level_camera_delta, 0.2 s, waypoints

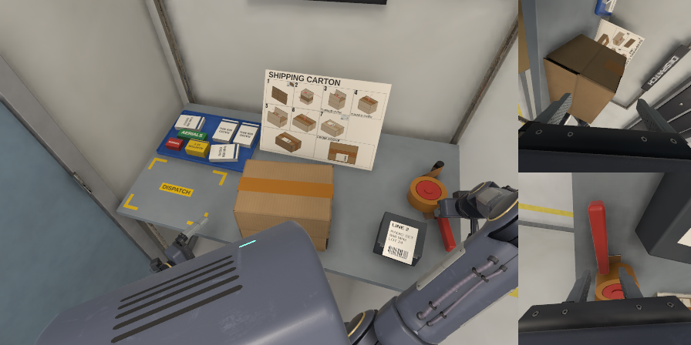R 461 894 488, 3 92 39, -100 0 7, 46. L -209 803 401, 65 11 76, -22 -92 32, 109. Base. Camera 1832, -8 79 60, 99 10 0

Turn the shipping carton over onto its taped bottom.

R498469500498491498504 L500500500 B500500500
